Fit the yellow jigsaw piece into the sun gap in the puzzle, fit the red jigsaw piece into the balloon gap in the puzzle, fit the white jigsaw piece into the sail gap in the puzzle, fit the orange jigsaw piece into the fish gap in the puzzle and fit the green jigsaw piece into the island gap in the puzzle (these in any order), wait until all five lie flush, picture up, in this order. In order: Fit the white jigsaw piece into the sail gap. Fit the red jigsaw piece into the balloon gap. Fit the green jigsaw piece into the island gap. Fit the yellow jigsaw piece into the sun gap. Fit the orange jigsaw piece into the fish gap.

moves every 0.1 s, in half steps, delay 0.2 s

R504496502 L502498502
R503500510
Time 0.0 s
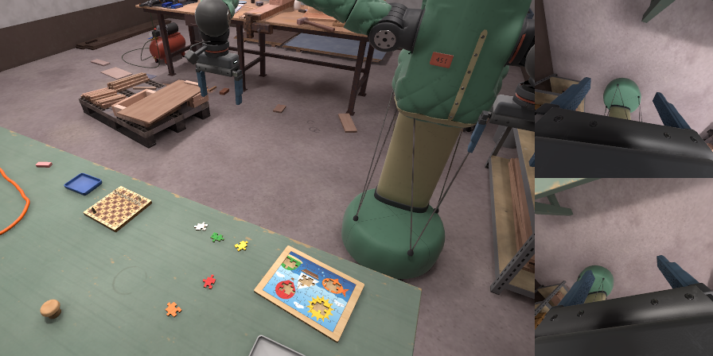C538 R463594468500600500410500543110e484519592 L629596400500600500410500544110e748579381

R504506522500500500460
R508518545500502500460
R510530571500504500460
R511534577500506500464
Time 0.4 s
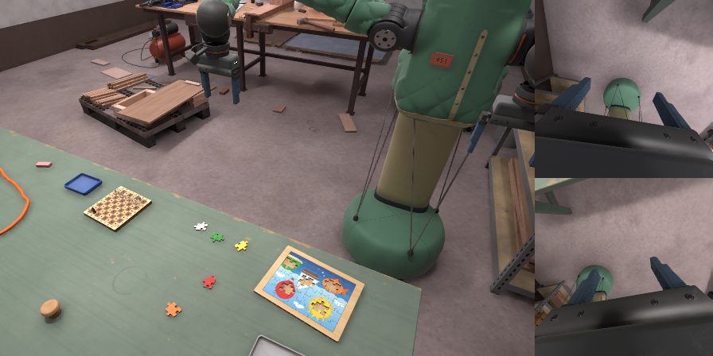C538 R464596472500600500410500544070e484523597 L629596400500600500410500544110e747579381

R510530563500506500500
R508522549500506500500
R508522549502506500500
R508522549502506500500e495614535
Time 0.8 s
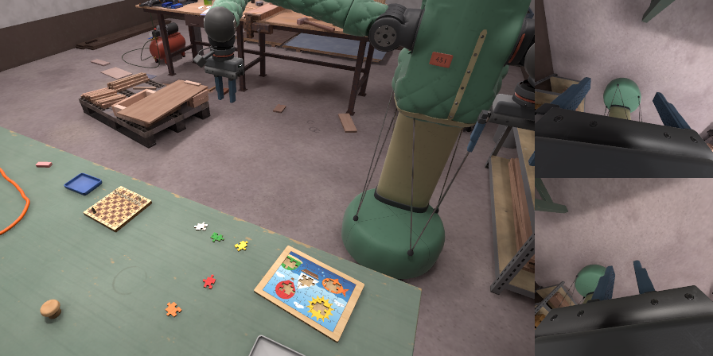C538 R465604485500600499412501547034e483541611 L629596401500600500410500543110e748579382

R508518541502506500500e494646523
R507516532e496648504 Le494504499
R505514528500504500500e503622492
R507514530502506502500e510600495
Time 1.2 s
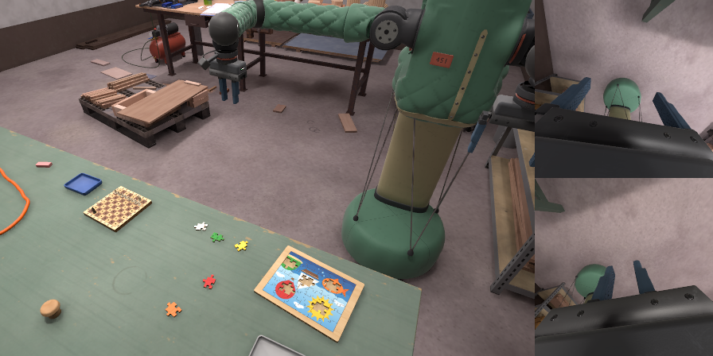C538 R466608492501600499414501551034e482576616 L629596400500600500410500543110e748579381

R509514531502506502500
R508510527500504502500
R506512526500504500500
R505520532502508500500
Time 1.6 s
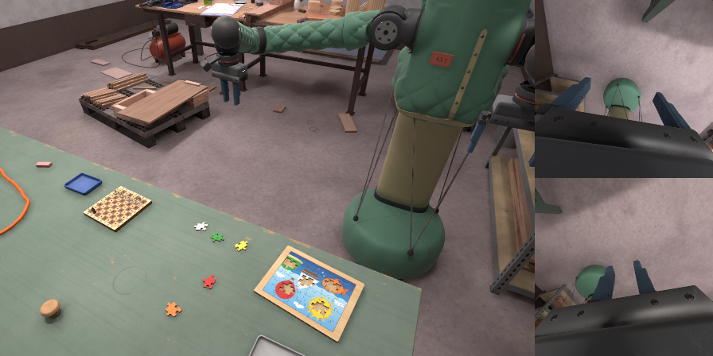C538 R467611498500600499416500554034e486597616 L629596400500600500410500543110e748579382

R507542554502516500500
R509564559500522500500e543584532
R504574520500526500500e520532520
R499564470502528500500
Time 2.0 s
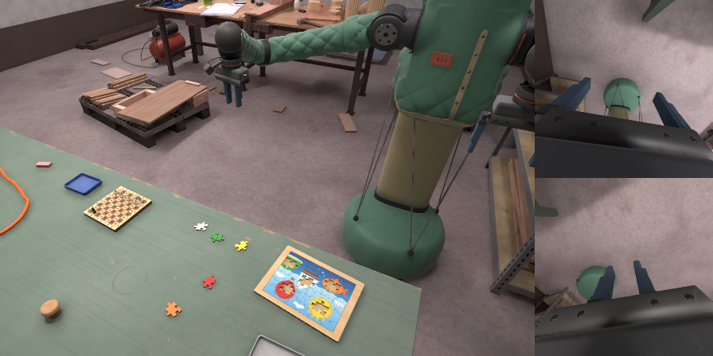C538 R468620507500600499422501563034e493613621 L629596400500600500410500543110e747579381

R497536442502524500500
R496512438500520502500 L504500498
R494502438498518502500e460424457
R495498446498516500500e464432457 L504496504
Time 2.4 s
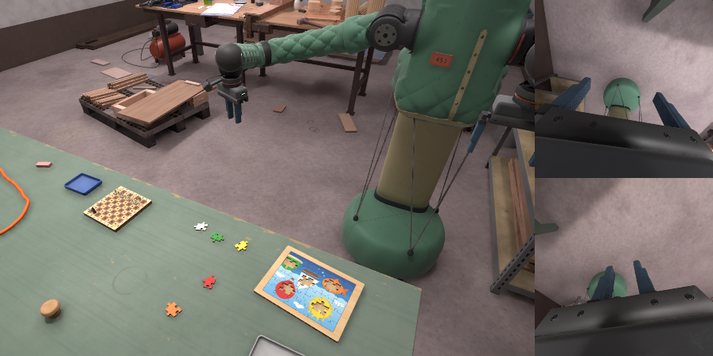C538 R467630498500600501434499575034e489606618 L629596400500600500410500544110e748580381

R494496456498514500500e474466452
R496496460498514500500
R496496458498512500500 L502496500
R498496460498512500500
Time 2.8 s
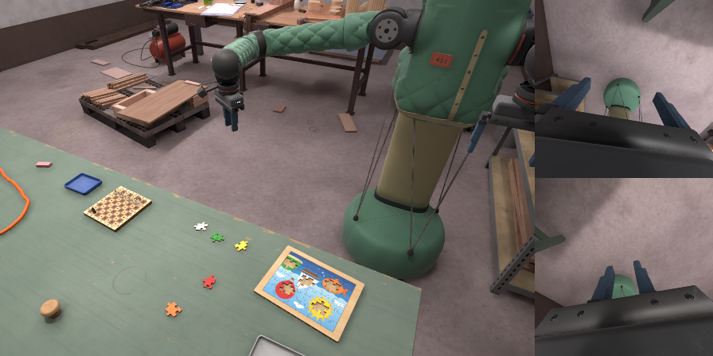C538 R465630487500600500443500582034e483598610 L629596401500600500410500544110e748579381

R498496454500514500500
R494496438500518500500
R495496420500522500500
R494498406498526502500
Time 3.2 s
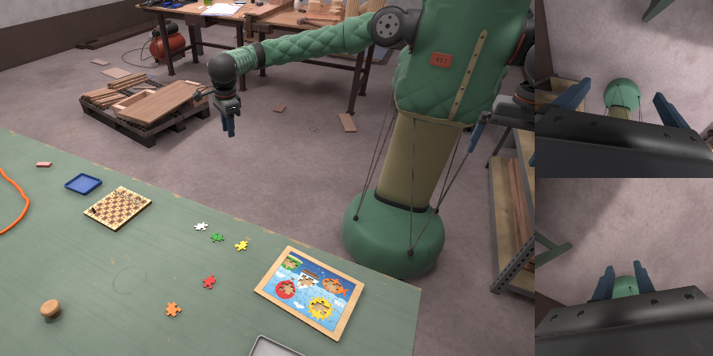C538 R464631476501600500452500588034e483609597 L629596400500600500410500543110e748579381

R491498396500530502500
R490500390500532502500e506542363
R492500388498530502500e497502378
R490500390498528502500e490470394
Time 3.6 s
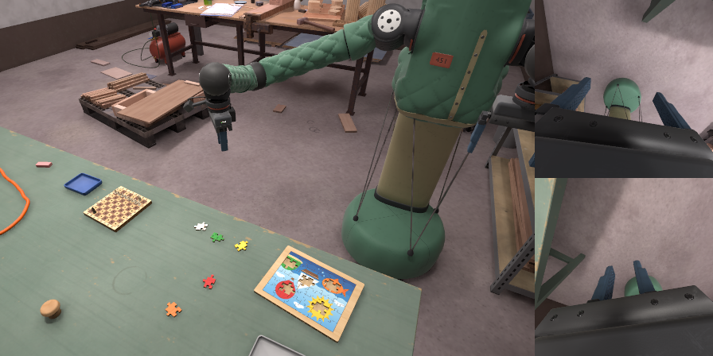C538 R461631454500600501472499596034e483620571 L629596400500600500410500543110e747579381

R488500393498526500500e489456399
R488504393498524500500e491450398
R486506393498522502500e497452396
R488508391498520502500e512472384
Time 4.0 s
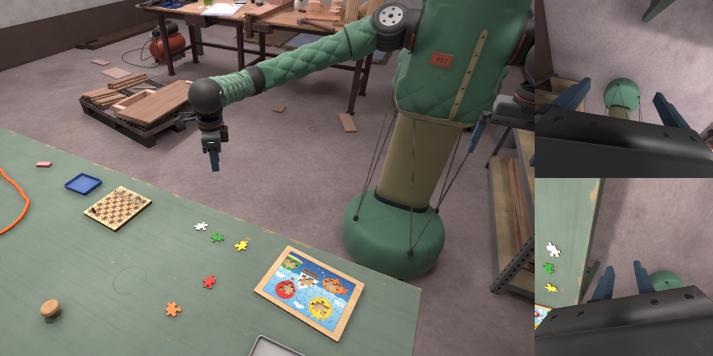C538 R459632431501600501491499600034e481611550 L629596400500600500410500543110e748579381

R488512393498516500500e525494379
R490518390498514500500
R489526397498510502500
R493534418
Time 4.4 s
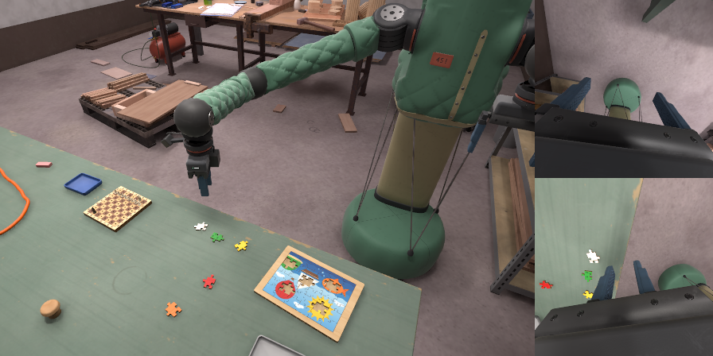C538 R456635407501600501503499600034e484607527 L629596400500600500410500544110e747579381

R496544450
R498540478
R500526496
R500512502
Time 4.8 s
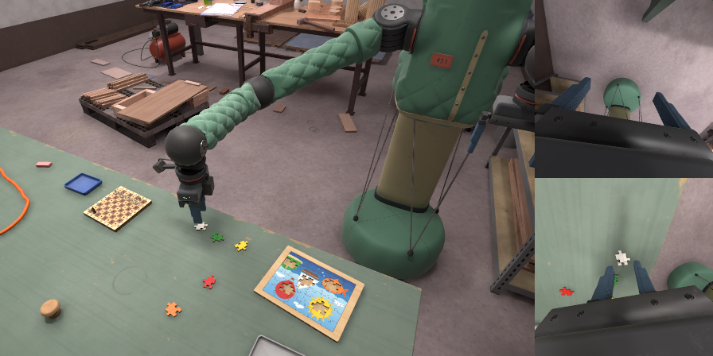C538 R455644394500600501505499600034e489609515 L629596400500600500410500543110e747579381

R502504502500502500500
hold
hold
R502496502
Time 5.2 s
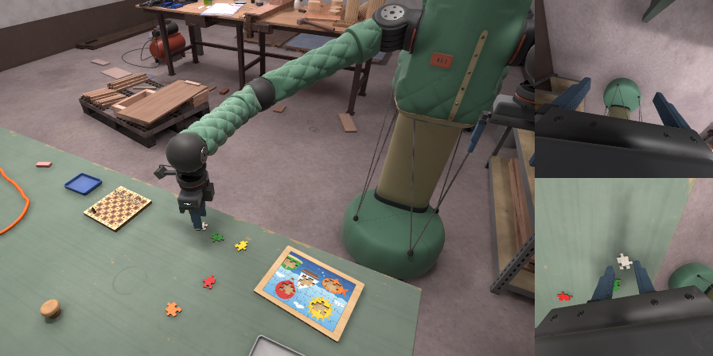C538 R454646394500600500506500600034e490610515 L629596400500600500410500543110e747579381

hold
hold
R504492504
hold
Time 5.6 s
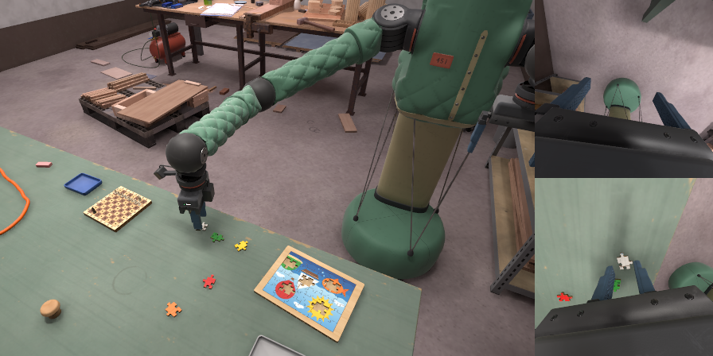C538 R454646394500600500506500600034e490610515 L629596400500600500410500543110e747579381

hold
R502496502
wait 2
R502504504
R504516504
R504522504
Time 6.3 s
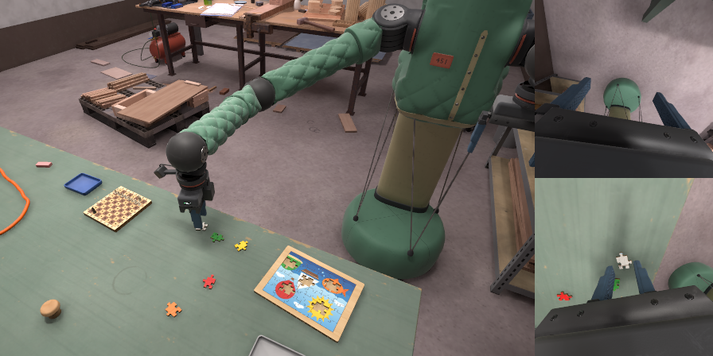C538 R454645394500600500506500600034e489610515 L629596400500600500410500543110e747579381

R504520504
R502514502
R502510502
R504506502
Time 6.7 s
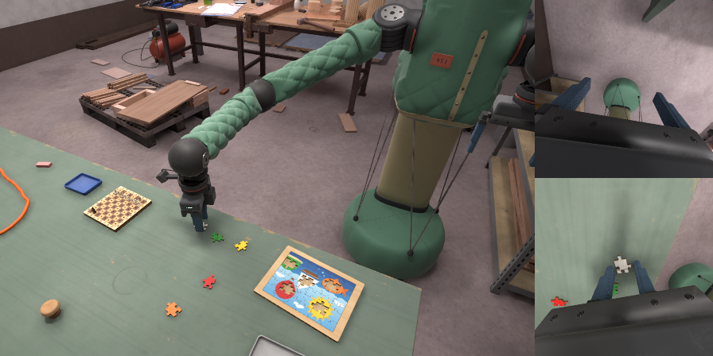C538 R455650395500600500506500600034e490612516 L629596400500600500410500543110e747579381

R504502502
R504502502
hold
hold
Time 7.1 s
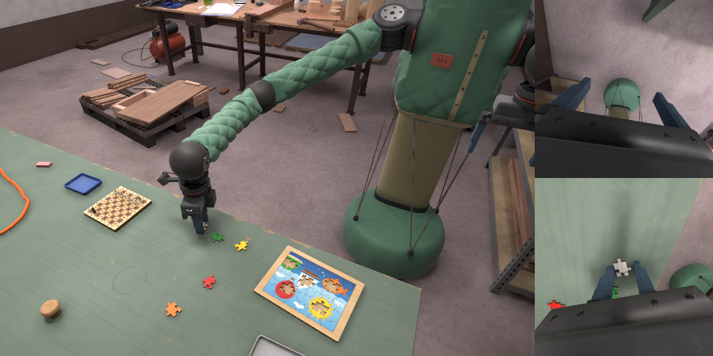C538 R455652395500600500506500600034e490613516 L629596400500600500410500543110e747579381

R504498502
R504494502
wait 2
R502494502
hold
R502496502500500500497
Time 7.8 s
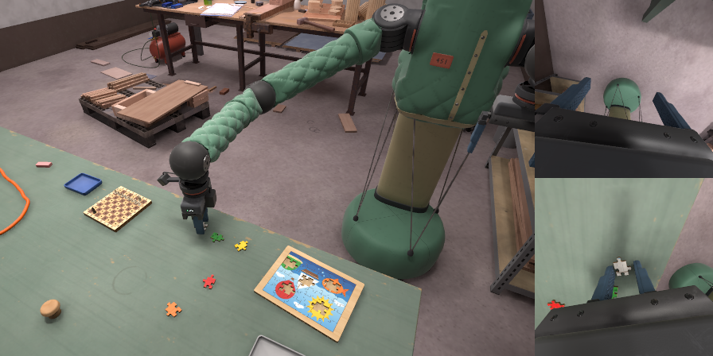C538 R455652395500600500506500600034e490612516 L629596400500600500410500543110e747579381

hold
R502496500500500500497
hold
R502494502500500500496
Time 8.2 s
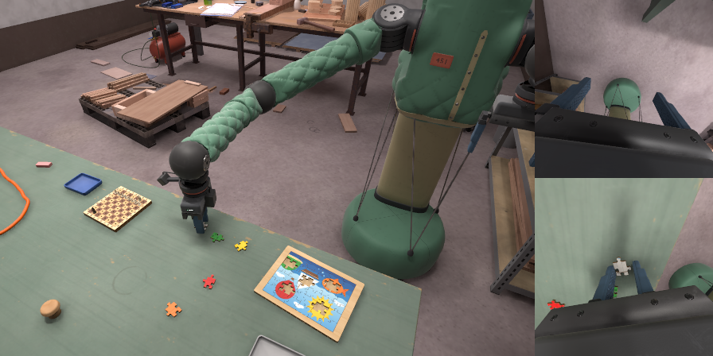C538 R455652395500600500506500600028e490612516 L629596400500600500410500543110e747579381

hold
hold
hold
R504496500498500500497
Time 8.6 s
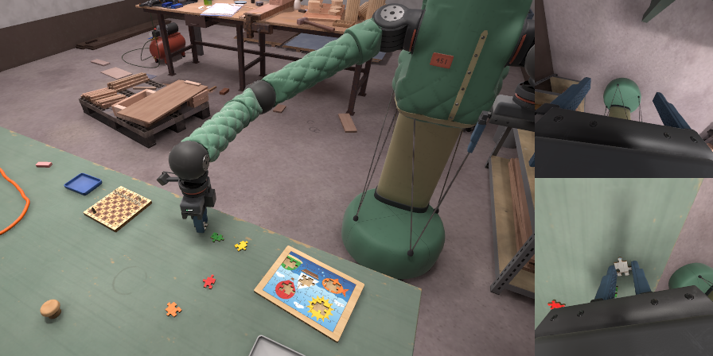C538 R455651395500600500506500600027e490612516 L629596400500600500410500543110e747579381

hold
R504486500500496500500
R508474497500492500500e504484478
R523470488500476502500
R538474478500456502500
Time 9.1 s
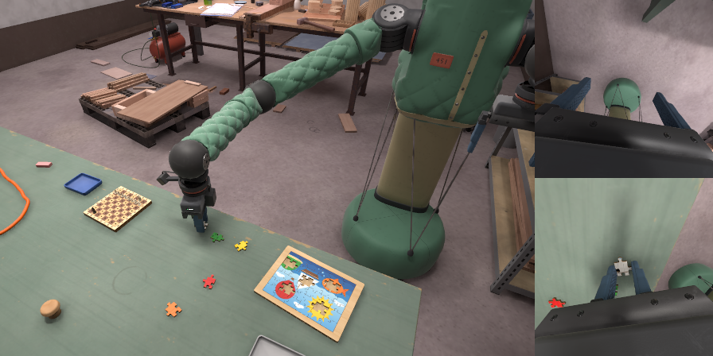C538 R455649394501600500503500600027e490611516 L629596400500600500410500543110e747579381

R555480469500438500500
R565482464500430500500
R569484460500424500500
R567486460500422500500
